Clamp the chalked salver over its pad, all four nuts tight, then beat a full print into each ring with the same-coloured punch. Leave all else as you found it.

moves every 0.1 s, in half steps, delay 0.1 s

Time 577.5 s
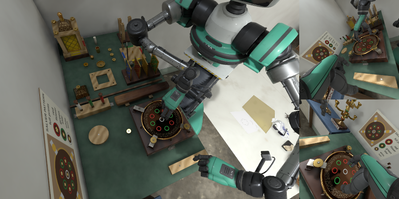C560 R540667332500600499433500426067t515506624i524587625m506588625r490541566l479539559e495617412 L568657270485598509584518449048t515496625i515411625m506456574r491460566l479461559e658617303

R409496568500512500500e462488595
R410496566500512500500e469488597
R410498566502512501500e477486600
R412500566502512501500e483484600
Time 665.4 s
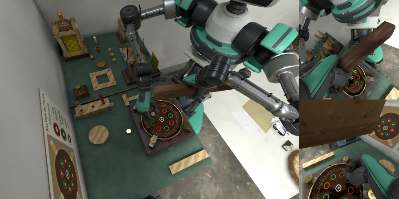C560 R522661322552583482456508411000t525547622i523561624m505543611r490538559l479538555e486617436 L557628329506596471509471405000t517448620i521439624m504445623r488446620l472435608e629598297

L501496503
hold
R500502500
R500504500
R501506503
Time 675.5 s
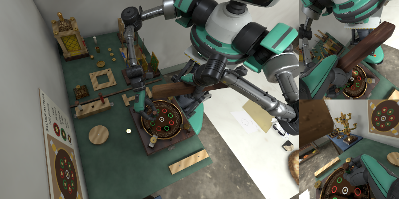C560 R521662322572562471455510411000t521539624i522560622m505536609r490538559l479538555e487623442 L556629331508596472509471405000t517448620i521439624m504445623r488446620l473435609e627598298

R502506501
R500506500
R499508502
hold
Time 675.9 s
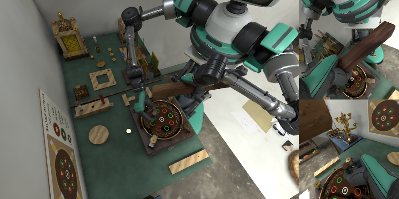C560 R522662322572562470455510411000t521539624i522560622m505536609r490538559l479538555e487623442 L556629331507596472509471405000t517448620i521439624m504445623r488446620l473435609e627598298

hold
R502506501
R502500501
R504496501501498503500
R502494501501498509500
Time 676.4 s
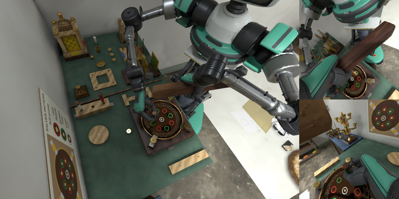C560 R521662322572563470455510411000t521540624i522560622m505536609r490538559l479538555e487623442 L556629331508596472509471405000t517448620i521439624m504445623r488446620l473435609e627598298

R502494501499500516500
R502494501497500516500
R502496501498500512500
hold
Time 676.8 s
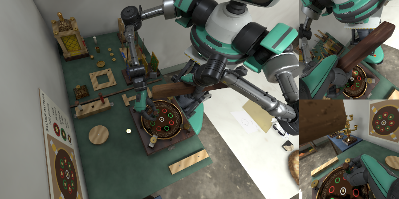C560 R522662322566569470455505411000t521540624i522560622m505536609r490538559l479538555e486622442 L556629331508596472509471405000t517448620i521439624m504445623r488446620l473435609e627598297

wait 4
R500498500
R500502500
R500506500
R499508502
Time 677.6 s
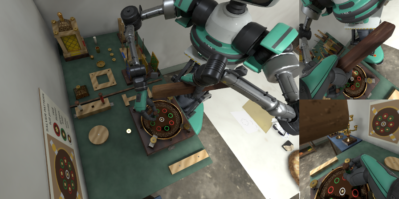C560 R521662321565570470455504411000t521540624i522560622m505536609r490538559l479538555e486621442 L556629331508596472509471405000t517448620i521439624m504445623r488446620l473435609e627598298

R499508502
hold
hold
hold
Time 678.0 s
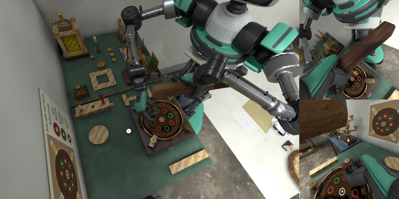C560 R521663321565570470455504411000t521540624i522560622m505536609r490538559l479538555e487622442 L556629331507596472509471405000t517448620i521439624m504445623r488446620l473435609e627598298

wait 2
L499498483r500501500l500501500
L498500466502500501500
L499504456504500501500
L500504460
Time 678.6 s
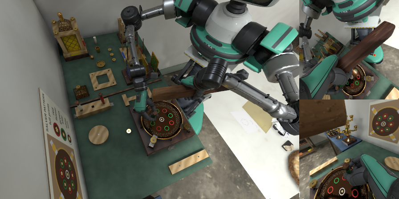C560 R521663321565570470455504411000t521540624i522560622m505536609r490538559l479538555e487622442 L556629327507596472509472405000t517448620i521439624m504445623r488446620l473435609e628599297

L500500475
L500520494
L502640513e523552501
L505728523e528582505
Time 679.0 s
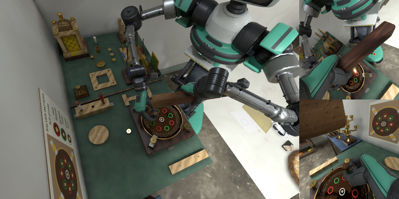C560 R521663321565570470455504411000t521540624i522560622m505536609r490538559l479538555e487622442 L556631323507596473510473404000t517448620i521439624m504445623r488446620l473435609e630600297

L505566506e510524501
L497332484e482438496
L492292485t502484491r499499501
L500406500
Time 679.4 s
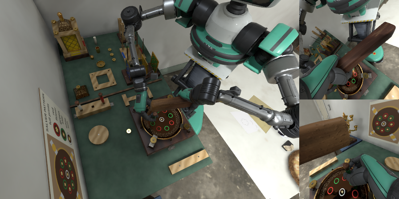C560 R521663321565570470455504411000t522540624i522560622m505536609r490538559l479538555e487622442 L556635322506596473510473404000t516448620i521439624m504445623r488446620l473435609e631603297

L499486502
Lr500499500
R500508500 L500520500
L503640511e523552501
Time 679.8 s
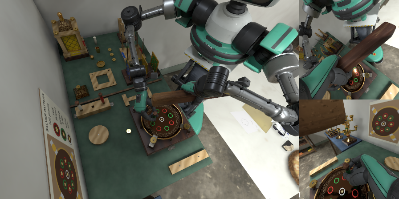C560 R521663321565570470455504411000t522540624i522560622m505536609r490538559l479538555e487622442 L556631323507596473509473404000t517448619i521439624m504445623r488445621l473435609e629599297

L508728521e530586505
L506566508e510524501
L494332486e482438496
R501506503 L490290484e476422497
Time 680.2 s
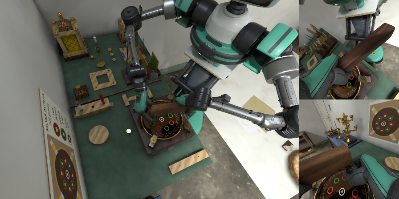C560 R521663321565570470455504411000t522540624i522560622m505536609r490538559l479538555e487622442 L557649324507596473509473404000t517448619i521439624m504445623r488444621l473435609e633609298

L498404499r500501500
L502486501
R500508500
L501522498r500499500
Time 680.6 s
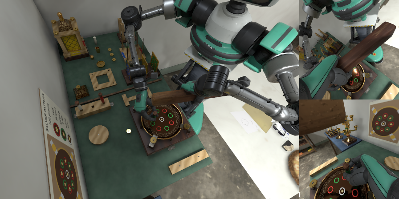C560 R521663321565570470455504411000t522540624i522560622m505536609r490538559l479538555e487622442 L556630323507596473509473404000t517448619i521439624m504445623r488445621l473435609e629599297

L503642511e523552501
L505728523e530584505
L504564508e510524501
L494330486r500502500e482438496
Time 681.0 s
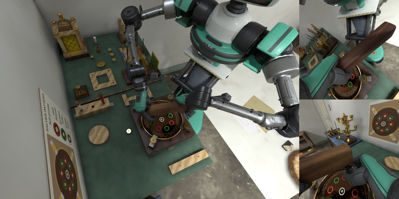C560 R521663321565570470455504411000t522540624i522560622m505536609r490538559l479538555e487622442 L557659326508596474509473404000t517448619i521438624m504445623r488444621l473435609e632608298

L492292485
R501506504 L501406498
L500486500r500498500
hold
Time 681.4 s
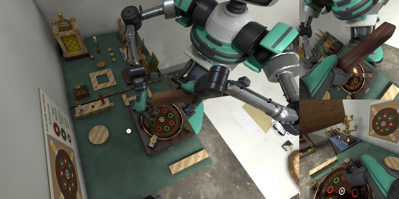C560 R521663322565570470455504411000t522540624i522560622m505536609r490538559l479538555e487622442 L556630323507596473509472404000t517448619i521439624m504445623r488446621l473435609e630599297

R500508500 L500520500
L503640511r500501500e523552501
L508728521e532582504
R502506501 L504566508e513524500
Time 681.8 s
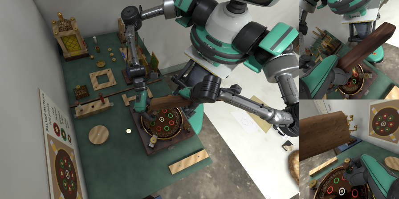C560 R521663321565570470455504411000t522540624i522560622m505536609r490538559l479538555e487622442 L556648324507596473509473404000t517448619i521439624m504445623r488444621l473435609e631603297

L494332486e482440496
R501508503 L490292484e478424497
R501508504 L501404498r500499500
R501506503 L502486501
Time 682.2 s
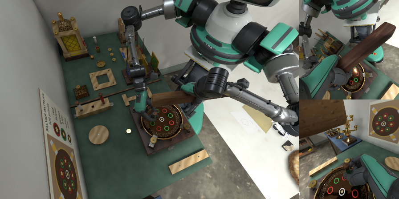C560 R521663321565570470455504411000t522540624i522560622m505536609r490538559l479538555e487622441 L556631323507596473509473404000t517448619i521439624m504445623r488445621l473435609e630600297

hold
R500508500
Lr500501500
L497496501
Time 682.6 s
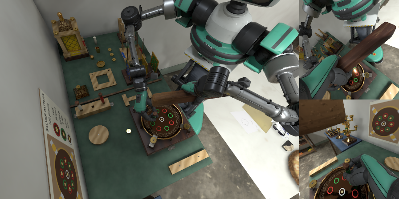C560 R521663321565570470455504411000t522540624i522560622m505536609r490538559l479538555e487622442 L556630322507596473509473404000t517448619i521439624m504445623r488444621l473435609e629599297

hold
hold
hold
L503642511r500499500
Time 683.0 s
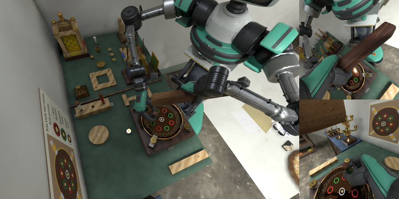C560 R521663321565570470455504411000t522540624i522560622m505536609r490538559l479538555e487622442 L556630323507596473509472404000t517448619i521439624m504445623r488445621l473435609e629599297

L505740523e532590504
L506582508e515530500
L495330484e482434496
R501506504 L492292485r500501499
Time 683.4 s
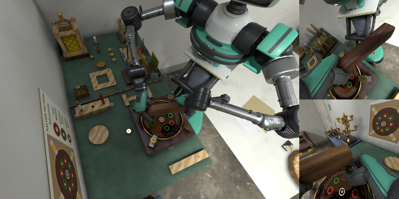C560 R521663321565570470455504411000t522540623i522560622m505535609r490538559l479538555e487622442 L556649324507596473509473404000t517447619i521439624m504445623r488444621l473435609e632609298

L500406500
hold
hold
R501508498
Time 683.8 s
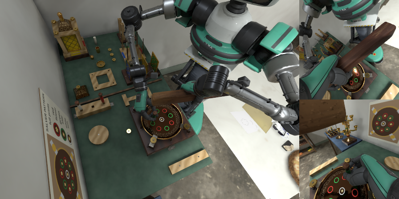C560 R521663321565570470455504411000t522540623i522560622m505536609r490538559l479538555e487622442 L556630323507596473509473404000t517447619i521439624m504445623r488445620l473435609e629599297

hold
L501574509
L505712518e530578503
L506670514
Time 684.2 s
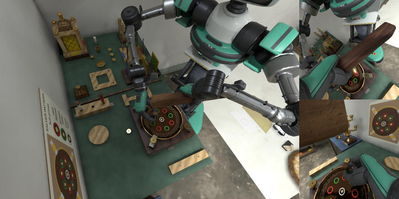C560 R521663321565570470455504411000t522540623i522560622m505536609r490538559l479538555e487622441 L556640324507596473509473404000t517447619i521439624m504445623r488445620l473435609e630601297

L500432494
R501506503 L491286482e474422496
L498348493e482442498
L502458501e498482499
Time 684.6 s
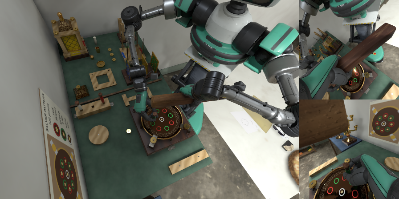C560 R521663321565570470455504411000t522540623i522560622m505535609r490538559l479538555e487622441 L555635323506596473510473404000t517447619i521439624m504445623r488445620l473435609e630601297

L501496498
R500508500
hold
L502574507
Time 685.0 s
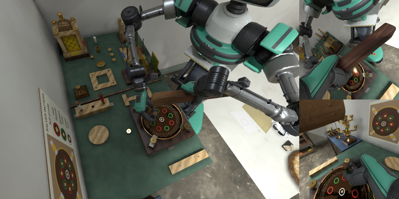C560 R521663321565570470455504411000t522540623i522560622m505535609r490538559l479538555e487622442 L556630322507596473509473404000t517447619i521439624m504445623r488445620l473435609e629599297

L504714520e529582503
R502508501 L506672514
L500432494
L491284481e476420497
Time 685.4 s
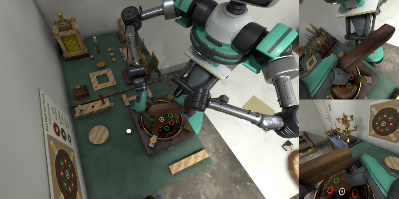C560 R521663321565570470455504411000t522540623i522560622m505535609r490538559l479538555e487622442 L557656325508596473509473404000t517447619i521439624m504445623r488445620l473436609e632610298

R501506504 L497346495e484440499
R501506504
L501496498
R501508498
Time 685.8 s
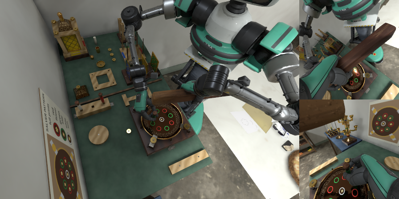C560 R521663322565570470455504411000t522540623i522560622m505536609r490538559l479538555e487622442 L556630323507596473509472404000t517447619i521439624m504445623r488445620l473436609e629599297

L501574504
L504714520e529580503
R501508503 L507672517
L500432494
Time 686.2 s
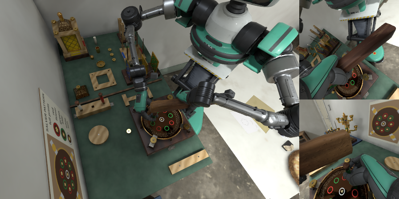C560 R521663321565570470455504411000t522540623i522560622m505535609r490538559l479538555e487622441 L557656325508596474509473404000t517447619i521438624m504445623r488445620l473436609e631606297

L491284481e476420497
L496346492
R501506504 L502456501
hold
